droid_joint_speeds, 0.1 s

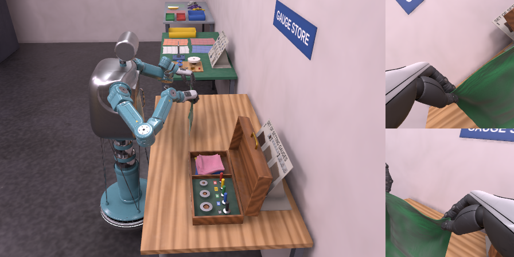R joints 60 59 -47 137 48 -56 73, 464 -118 278, 23 57 -79, 93 12 36, 0, tips 17 43 125, 23 53 126, 5 47 125. L joints 62 27 -45 138 21 -112 61, 465 108 274, 36 -9 -93, -93 1 -36, 0, tips 15 -41 125, 24 -50 125, 8 -49 125. Torso joints 329. Base. Camera 368 -1783 1143, 5 84 -53, 100 -5 0

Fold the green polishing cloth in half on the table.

[-0.24, -0.03, -0.08, -0.12, -0.25, 0.21, -0.05, 1.00, 0.000, 0.000, 0.000, 0.000, 0.000, 0.000, 0.000, 0.000, 0.000, -0.21, 0.10, -0.13, -0.05, -0.20, 0.26, 0.00, 1.00, 0.000, 0.000, 0.000, 0.000, 0.000, 0.000, 0.000, 0.000, 0.000, 0.000, 0.000, 0.000, 0.00]
